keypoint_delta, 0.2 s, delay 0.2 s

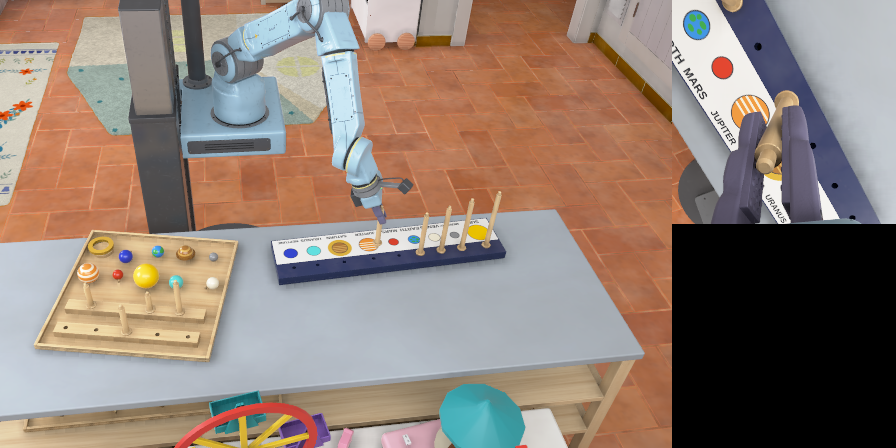R 160 1026 1227, 42 91 -4, -9 -1 -100, 11. Camera 1199, 3 65 76, 100 -5 0

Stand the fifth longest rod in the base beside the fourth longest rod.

R548525522500499491504499513
